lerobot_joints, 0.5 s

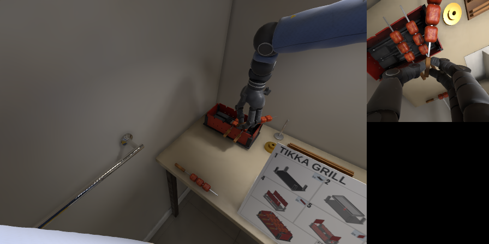R joints 117 9 -120 99 -62 25 -51, 723 75 149, -6 -1 -100, -65 -76 5, 6, tips 0 -16 176, 15 13 178, -15 12 178. Torso joints 701. Base. Camera 129 39 661, 62 36 -69, 50 -87 0
{"j1.pos": 116.7, "j2.pos": 8.8, "j3.pos": -119.9, "j4.pos": 99.4, "j5.pos": -61.6, "j6.pos": 25.0, "j7.pos": -50.6, "grip.pos": 4, "thumb_x.pos": 0.0, "thumb_y.pos": -15.8, "thumb_z.pos": 175.9, "index_x.pos": 15.2, "index_y.pos": 13.3, "index_z.pos": 178.0, "middle_x.pos": -15.2, "middle_y.pos": 12.2, "middle_z.pos": 177.9, "t1.pos": 701.3, "forward.pos": 0.0, "left.pos": 0.0, "turn_left.pos": 0.0}

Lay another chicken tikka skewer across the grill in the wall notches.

{"j1.pos": 117.2, "j2.pos": -1.1, "j3.pos": -121.3, "j4.pos": 95.3, "j5.pos": -57.5, "j6.pos": 26.8, "j7.pos": -72.6, "grip.pos": 0, "thumb_x.pos": 0.0, "thumb_y.pos": 3.5, "thumb_z.pos": 166.8, "index_x.pos": 15.2, "index_y.pos": -2.7, "index_z.pos": 170.9, "middle_x.pos": -15.2, "middle_y.pos": -4.4, "middle_z.pos": 171.0, "t1.pos": 701.7, "forward.pos": 0.0, "left.pos": 0.0, "turn_left.pos": 0.0}
